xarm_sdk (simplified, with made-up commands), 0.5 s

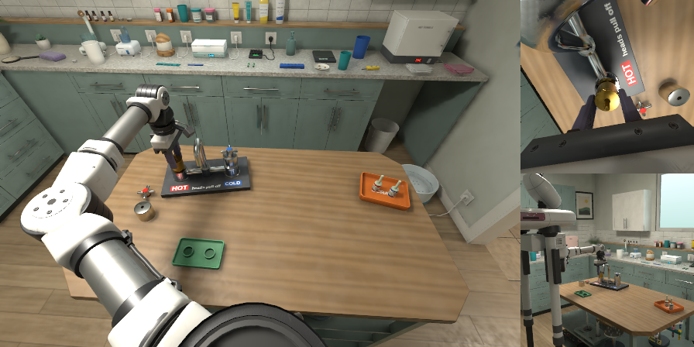R 834 230 949, 0 0 -100, -99 16 0, 40. Base. Head -4 46. Camera 250 -6 1463, 70 -5 -72, -8 -100 0
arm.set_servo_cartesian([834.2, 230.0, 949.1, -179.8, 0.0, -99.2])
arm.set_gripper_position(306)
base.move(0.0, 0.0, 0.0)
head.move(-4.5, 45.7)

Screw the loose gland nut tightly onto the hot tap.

arm.set_servo_cartesian([834.1, 230.1, 949.1, -179.3, 0.2, -127.9])
arm.set_gripper_position(238)
